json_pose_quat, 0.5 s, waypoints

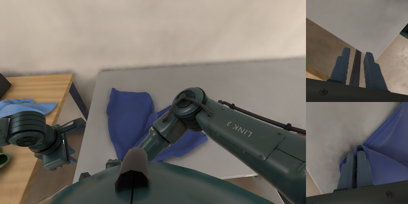R 299 103 204, 55 1 -83, 83 -3 55, 4. L 319 243 316, 9 -1 -100, -94 -34 -8, 24. Base. Head -6 49. Camera 107 -8 801, 66 -7 -75, -10 -100 0
{"right": {"position": [0.299, 0.103, 0.204], "rotation": [0.198, 0.687, 0.667, 0.211], "gripper": 0.004}, "left": {"position": [0.319, 0.243, 0.316], "rotation": [0.021, -0.818, 0.573, -0.038], "gripper": 0.024}, "base": [0.000, 0.000, 0.000], "head": [-0.099, 0.849]}

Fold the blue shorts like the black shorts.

{"right": {"position": [0.295, 0.103, 0.206], "gripper": 0.020}, "left": {"rotation": [0.022, -0.818, 0.573, -0.038]}, "base": [0.000, 0.001, 0.000]}
